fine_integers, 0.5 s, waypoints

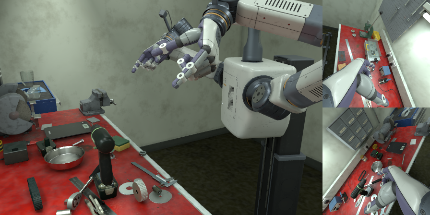R 451 -7 377, 36 80 -47, 73 -56 -39, 70, tips 15 -11 123, 16 104 124, 6 43 75, -10 39 68, -21 39 60. L 422 465 444, 88 5 -48, 27 -88 40, 70, tips 15 11 123, 16 -104 124, 6 -43 74, -10 -40 67, -22 -39 60. Base. Camera 481 1000 526, -8 -95 -30, -100 9 -1
45068,-671,37745,-20738,-7358,-9146,6988,1520,-1125,12323,1562,10388,12425,590,4338,7517,-1023,3942,6825,-2133,3867,6030,42240,46460,44386,24432,6605,14765,7001,1520,1126,12324,1560,-10417,12414,593,-4334,7409,-1019,-4013,6652,-2169,-3891,6007,0,0,0

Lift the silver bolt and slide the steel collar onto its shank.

48802,-3641,33663,-21372,-7947,-8706,3127,1531,1512,10822,1577,7584,10766,592,4341,7399,-1020,4000,6619,-2076,3886,5931,41876,44007,40263,24677,2325,12126,3262,1572,-1455,10826,1561,-7866,10906,593,-4332,7397,-1021,-4021,6629,-2116,-3918,5992,-8,10,1
